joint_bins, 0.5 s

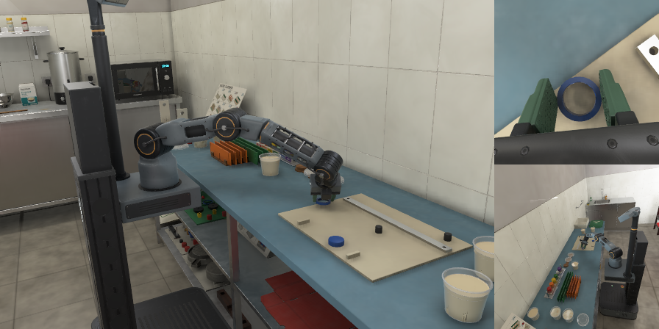R joints 50 70 46 37 82 58, 524 -371 845, 31 56 -77, 88 -48 1, 48. Torso joints 466. Base. Camera -293 -1484 1390, 41 86 -30, 89 -44 -4

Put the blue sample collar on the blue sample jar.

99 84 194 140 97 133 105 128 128 128 128
